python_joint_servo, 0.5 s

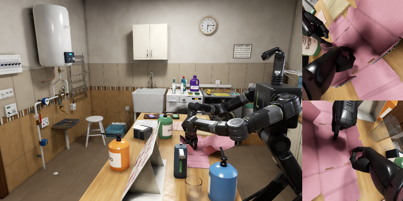R joints 48 22 -43 84 53 -83 -9, 512 -107 920, -17 -13 -98, 65 73 -21, 0, tips 33 78 94, 29 109 122, 5 40 64, -10 38 59, -22 37 55. L joints 69 25 -83 72 90 -67 -51, 497 86 887, 1 25 -97, 6 97 25, 0, tips 33 -78 95, 29 -110 121, 5 -40 64, -10 -38 58, -22 -38 54. Torso joints 374. Base. Camera 589 1382 1537, 15 -96 -23, -99 -15 -1
right.servo_j([0.831, 0.393, -0.749, 1.461, 0.918, -1.448, -0.156])
right.gripper.move(0.000)
right.move_thumb(0.033, 0.078, 0.094)
right.move_index(0.029, 0.109, 0.122)
right.move_middle(0.005, 0.040, 0.064)
right.move_ring(-0.010, 0.038, 0.059)
right.move_little(-0.022, 0.037, 0.055)
left.servo_j([1.210, 0.437, -1.448, 1.256, 1.578, -1.175, -0.890])
left.gripper.move(0.000)
left.move_thumb(0.033, -0.078, 0.095)
left.move_index(0.029, -0.110, 0.121)
left.move_middle(0.005, -0.040, 0.064)
left.move_ring(-0.010, -0.038, 0.058)
left.move_little(-0.022, -0.038, 0.054)
torso.move(0.374)
base.move(0.000, 0.000, 0.000)

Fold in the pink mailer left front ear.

right.servo_j([0.823, 0.457, -0.713, 1.610, 0.912, -1.511, -0.055])
right.move_index(0.029, 0.111, 0.120)
left.servo_j([1.211, 0.428, -1.468, 1.253, 1.552, -1.177, -0.869])
left.move_index(0.028, -0.108, 0.122)
